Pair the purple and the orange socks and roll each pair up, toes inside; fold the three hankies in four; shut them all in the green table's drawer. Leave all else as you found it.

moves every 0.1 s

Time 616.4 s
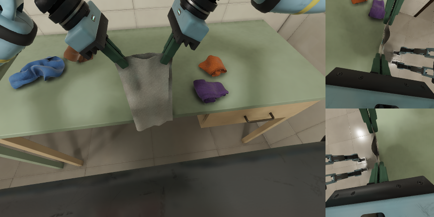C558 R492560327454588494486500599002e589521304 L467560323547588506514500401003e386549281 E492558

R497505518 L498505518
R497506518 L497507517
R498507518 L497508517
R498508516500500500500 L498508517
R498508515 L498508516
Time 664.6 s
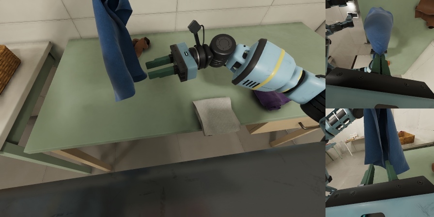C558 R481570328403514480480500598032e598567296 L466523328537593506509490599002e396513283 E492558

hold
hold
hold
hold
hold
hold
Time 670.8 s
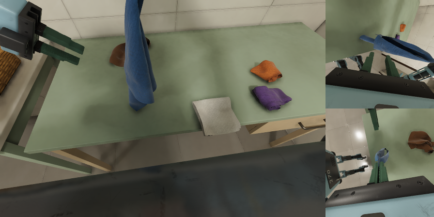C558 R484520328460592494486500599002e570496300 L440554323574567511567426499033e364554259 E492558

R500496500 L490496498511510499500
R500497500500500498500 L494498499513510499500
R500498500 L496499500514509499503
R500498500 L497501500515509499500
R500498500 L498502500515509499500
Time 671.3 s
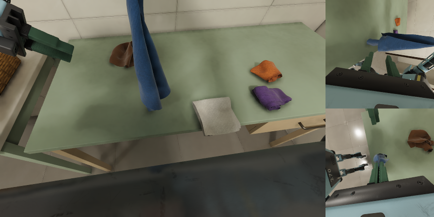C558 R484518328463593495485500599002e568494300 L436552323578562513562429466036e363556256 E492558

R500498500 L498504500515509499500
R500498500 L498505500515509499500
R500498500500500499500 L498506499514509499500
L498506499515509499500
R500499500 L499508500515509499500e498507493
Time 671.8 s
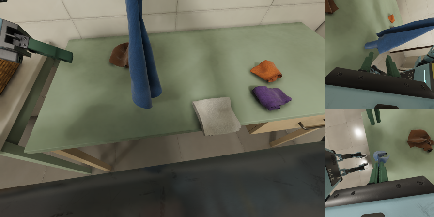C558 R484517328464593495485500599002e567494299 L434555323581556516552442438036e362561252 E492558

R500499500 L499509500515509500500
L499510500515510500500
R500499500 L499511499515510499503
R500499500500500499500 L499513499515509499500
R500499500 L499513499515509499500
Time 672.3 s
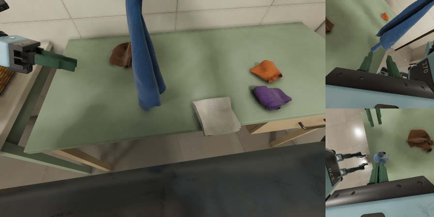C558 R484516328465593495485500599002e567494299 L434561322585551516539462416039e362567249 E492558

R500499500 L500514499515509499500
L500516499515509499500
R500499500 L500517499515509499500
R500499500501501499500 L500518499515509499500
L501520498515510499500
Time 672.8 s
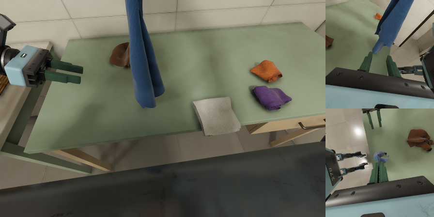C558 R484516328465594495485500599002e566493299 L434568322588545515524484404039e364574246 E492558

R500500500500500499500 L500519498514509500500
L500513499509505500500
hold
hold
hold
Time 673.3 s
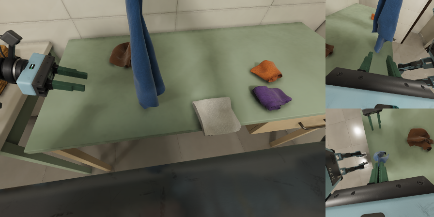C558 R484516328466594495486500599002e566493299 L434575321590542513514500401039e365578244 E492558

hold
hold
hold
hold
hold
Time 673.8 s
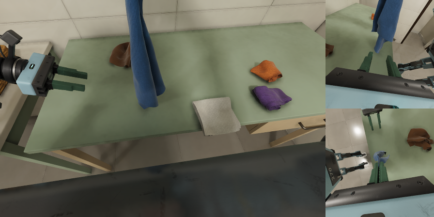C558 R484516328466594495486500599002e566493299 L434575321590542513514500401039e365578244 E492558

hold
hold
hold
hold
hold
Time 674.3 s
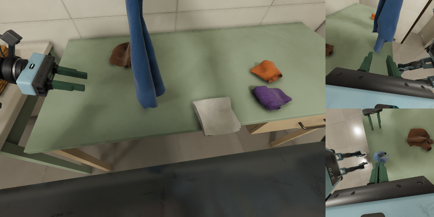C558 R484516328466594495486500599002e566493299 L434575321590542513514500401039e365578244 E492558

hold
hold
hold
hold
hold
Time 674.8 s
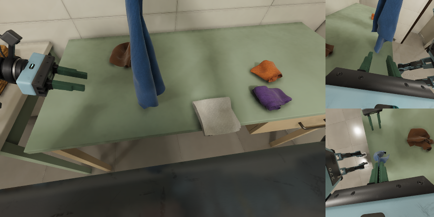C558 R484516328466594495486500599002e566493299 L434575321590542513514500401039e365578244 E492558

hold
hold
hold
hold
hold
hold
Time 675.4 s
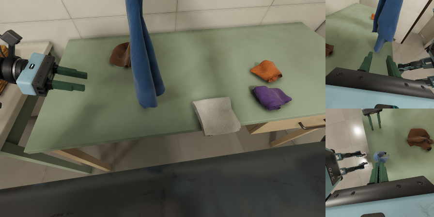C558 R484516328466594495486500599002e566493299 L434575321590542513514500401039e365578244 E492558

hold
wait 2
R500499500502494501500
R500499500504488501500
R500499500505485501500e499500500
R500499500505485500500 Le498497500
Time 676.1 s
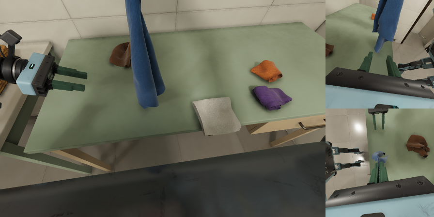C558 R484515328466594495469494595002e566493299 L434574321590542513514500401039e365578244 E492558

R500499500505485500500
R499499500505485501500
R500500501505485501500
R500499500505485501500
R500499500505486501500
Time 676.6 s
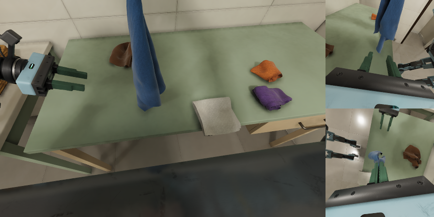C558 R484515328466594495445484582002e565495300 L434574321590542513514500401039e365577244 E492558

R500499500506486501500
R500499500505485501500
R500499500505485500500
R499499500505485500500e497499500
R499499500505485501500
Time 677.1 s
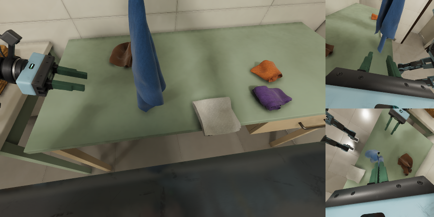C558 R483514328466594495425476562002e564496301 L434575321590542513514500401039e365577244 E492558

R500498500505486501500
R501499500505486501500
R500499500505485501500
R500499500505485500500
R500499500505486500500
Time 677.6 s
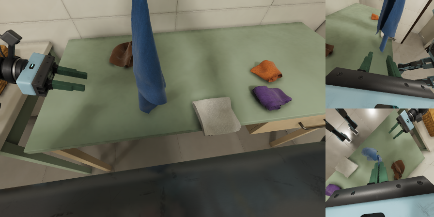C558 R484514328466594495412470537002e564498302 L434575321590542513514500401039e365577244 E492558

R500499500505485501500e500500500
R500499500505485501500
R500498500505486501500
R500499500505486501500
R500499500505486501500
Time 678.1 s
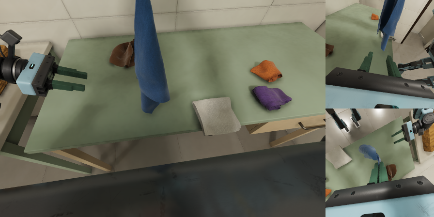C558 R484513328466594495406466510002e563498302 L434575321590542513514500401039e365577244 E492558

R500500500503491500500
hold
hold
hold
hold
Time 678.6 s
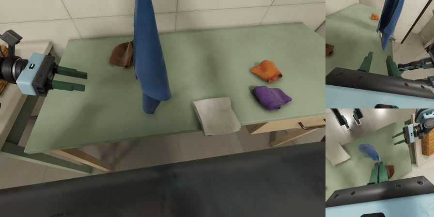C558 R484513328466594495406466504002e563499303 L434575321590542513514500401039e365577244 E492558

hold
hold
hold
hold
R500500500502494500500
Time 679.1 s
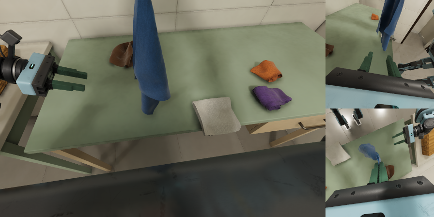C558 R484513328466594495406466503002e563499303 L434575321590542513514500401039e365577244 E492558

R500500500504490501500
R500500500504488501500
R500499500504488500500
R500500500504488500500e500499499
R500500500504488501500
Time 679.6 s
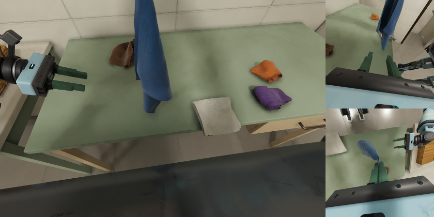C558 R484513328466594495408466480002e562500303 L434575321590542513514500401039e365577244 E492558

R500500500504488501500
R500500500504488500500
R500500500504489500500
R500500500504489501500
R500500500504488501500
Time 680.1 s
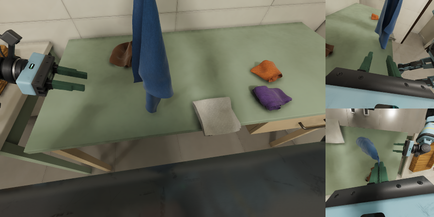C558 R484513328466594495415467458002e562501304 L434574321590542513514500401039e365577244 E492558

R500500500504488500500
R500500500505488500500
R500500500505488501500
R500500500504488501500
R500500500504488501500e500499500
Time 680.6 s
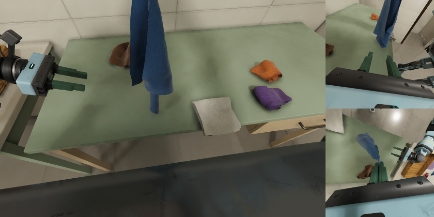C558 R484513328466594495426470440002e562502305 L434574321590542513514500401039e365577244 E492558

R500500500504488500500
R500499500504489500500
hold
R500500500501498500500
hold
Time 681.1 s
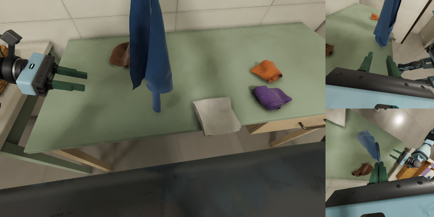C558 R483513328466594496436474428002e561502304 L434575321590542513514500401039e365577244 E492558

hold
hold
hold
hold
hold
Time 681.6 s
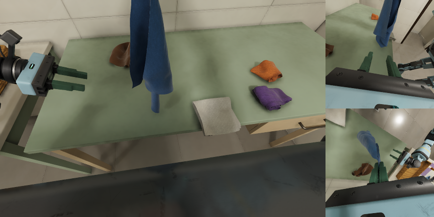C558 R483513328466594496436474428002e561502305 L434575321590542513514500401039e365577244 E492558

hold
hold
hold
hold
hold
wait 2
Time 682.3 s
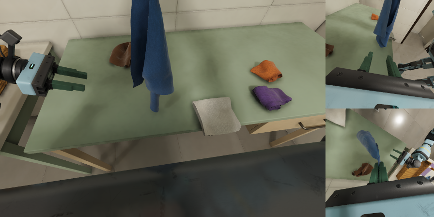C558 R484513328466594496436474428002e561502305 L434575321590542513514500401039e365577244 E492558

L508501500501496498500
L515502499501492497500
L518502498501490496500
L517501499502490496500
L517502499502490496500
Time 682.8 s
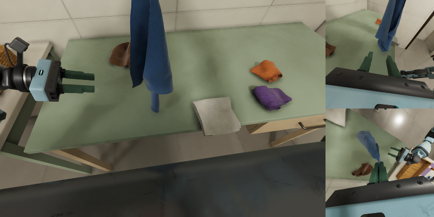C558 R483513328466594496436473428002e561502305 L441575321589537526527501404039e364580239 E492558

L517502499502490496500
L517502498502490496500
L517502498502490496500
L517501499502490496500
L517501499502490495497
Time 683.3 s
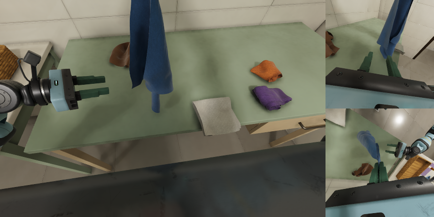C558 R484513328466594496436474428002e561502305 L449576320586531542543502410039e364583234 E492558

L516502498502490495500
L517502498502490496500
L517502497502490496500
L517502498502490496500
L517502498502490496500
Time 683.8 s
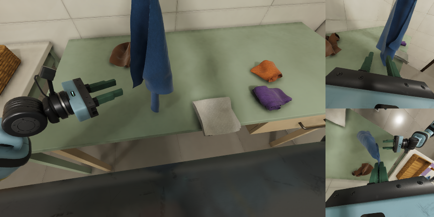C558 R483513328466594496436474428002e561502305 L459577319577521560561501421036e369590231 E492558

L515501498502490496500
L508500499
L502501500500498499500e505505499
L500501501500499500500e499499501
Le499499501
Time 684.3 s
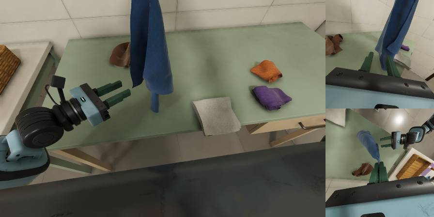C558 R484513328466594496436474428002e561502304 L464578318572517567568500427036e375598230 E492558

L500500500
hold
hold
hold
L505503502
L511506504
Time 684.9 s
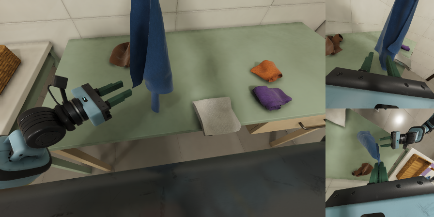C558 R484513328466594496436474428002e561502305 L465579319572517567568500427036e376598230 E492558

L513506505
L513504506
L511503507
L509502508
L508502509
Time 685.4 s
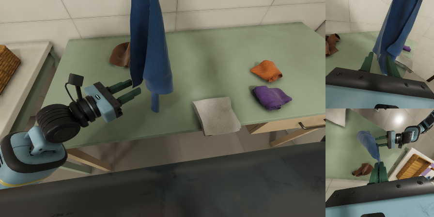C558 R483513328466594496436474428002e561502304 L471581323572517567568500427036e382602234 E492558

L508501510
L505500507
hold
hold
hold
L499500500500500500464
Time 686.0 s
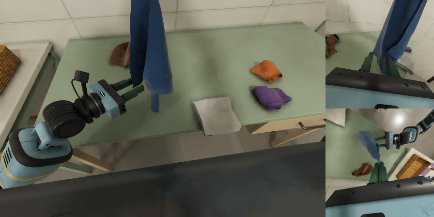C558 R483513328466594496436474428002e561502304 L473581325572517567568500427036e385603237 E492558

hold
L499500500
hold
hold
hold
hold
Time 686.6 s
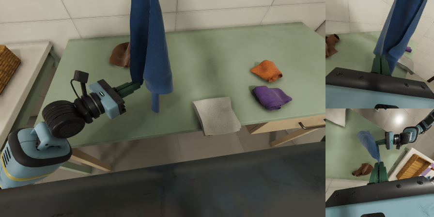C558 R484513328466594496436474428002e561502304 L472581325572517567568500427002e385603237 E492558

R502503498500499501500 L492500496498502503500
R503505495500498503500 L485500492497503506500
R504506494501497503500 L481499491496504508500
R504506494501497503500 L482498491496504508500
R504506495501497503500 L483497492496505508500
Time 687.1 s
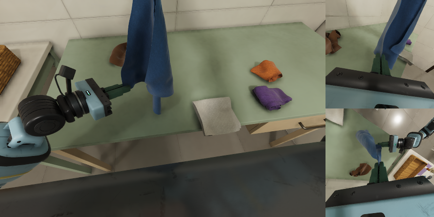C558 R485516326462592495440472426002e566505305 L464580321573530561564503423002e374594237 E492558

R504507495500498503500 L484498492496505508500
R504506495500498502500 L483497492497504508500
R504506495501497502500 L483496491497504508500
R503506495501497503500 L484495492496504508500
R504506495501498503500 L485495492496504507500
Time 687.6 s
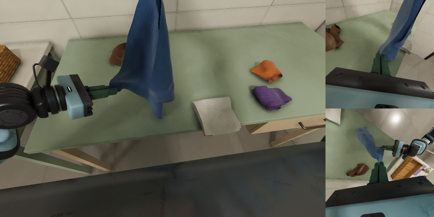C558 R487519323458591495444470423002e572509306 L455578317572544553557506418002e365582237 E492558

R504506495501498503500 L485494493496504507500
R504506494501497503500e512505499 L485493493497505508500
R504506494500497503500 L486493493497505508500
R504506495500498503500 L486492492496504508500
R504507495501498503500 L487491493496504508500
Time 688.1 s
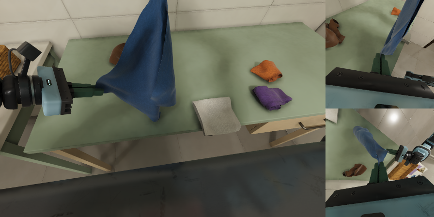C558 R489522320454588495448468421002e578513306 L448575313569556545550508414002e360572237 E492558

R504506495501497502500 L487491493496504508500
R504506495501497502500 L488491493496504508500
R503506495501498503500 L488490493496504508500
R504507495501498503500 L488489494496505508500
R504506495500497503500 L489489494497505507500
